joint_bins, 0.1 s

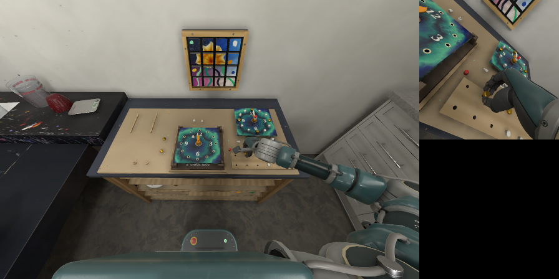R joints 42 61 -71 119 24 -63 69, 480 -189 850, 0 0 -100, 100 -1 0, 10, tips 16 34 124, 24 60 125, 6 58 125, -10 43 56, -22 41 51. Torso joints 742. Base. Head 0 54. Camera 126 -5 1454, 59 0 -81, 0 -100 0

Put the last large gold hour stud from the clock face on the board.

128 128 128 127 128 129 128 0 128 128 128 128 128 128 128 128 128 128 128 128 128 128 128 128 128 128 128 128 128
